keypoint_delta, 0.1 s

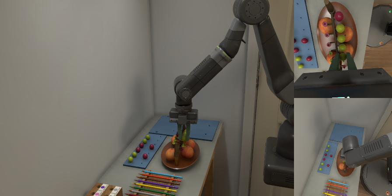R 125 599 1161, 0 100 0, 97 0 -26, 20. Camera 703, -2 34 94, 100 5 0

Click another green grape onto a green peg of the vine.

R500507499518499495480500506
